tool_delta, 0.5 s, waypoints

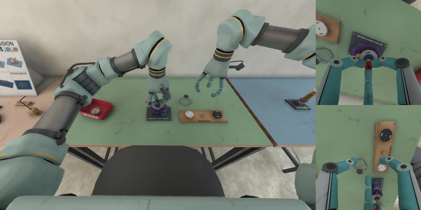R 233 325 387, 0 100 0, -50 0 -87, 58, tips 0 -37 146, 32 18 147, -32 19 147. L -2 364 343, 0 100 0, -64 0 -77, 13, tips 0 16 131, 13 -7 131, -12 -7 132. Base. Head 0 48. Camera 454, 0 75 66, 100 0 0

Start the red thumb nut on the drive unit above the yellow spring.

R500500500500500500499t500501500i500500500m501500500 L501500501500499617487t500495497i493505495m508504495 B500500500
